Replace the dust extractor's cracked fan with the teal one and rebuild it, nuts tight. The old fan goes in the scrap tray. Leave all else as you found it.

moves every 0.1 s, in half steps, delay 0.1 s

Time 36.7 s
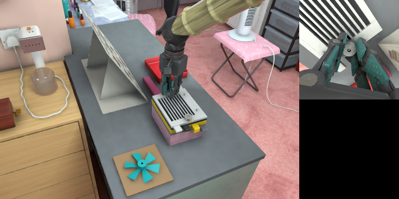C540 R522645434501600501413500550020e591515366

R500500498498378500500
R499500496498378500500
R499500496498380500500e571526580
R499500496498380500500
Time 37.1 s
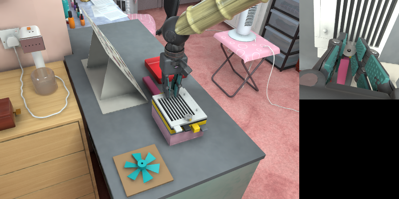C540 R522645434501600501403501474020e606517382

R500500498498378500500
R500500498498380500500
R500500498498380500500e556546569
R500500498498380500500
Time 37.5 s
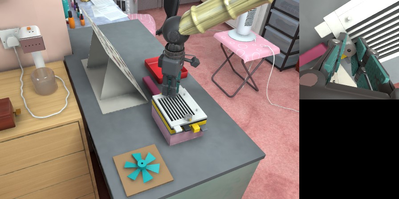C540 R522645434500600501470501405020e618524397

R500500498500380500500
R499500496500380500500e542552556
R500502498500382500500
R501502498498384500500
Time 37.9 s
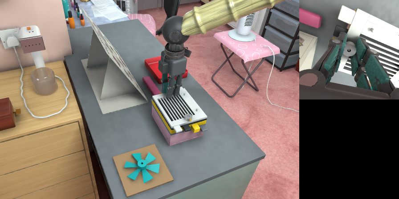C540 R522645434501600501555500416020e627534409

R501500498498386500500e531550542
R500500498500386500500
R500500498500388500500e523546536
R500500498500390500500
